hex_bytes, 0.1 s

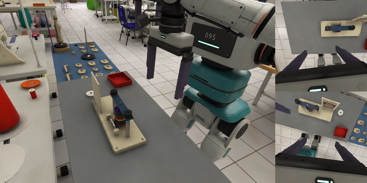R 45 175 761, 0 100 0, -54 0 84, 128. L 92 270 472, 0 100 0, -54 0 84, 128. Base. Camera 532, 2 54 84, 100 -4 0

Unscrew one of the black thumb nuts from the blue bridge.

8008008008008008000008008008008008008000008AE803787
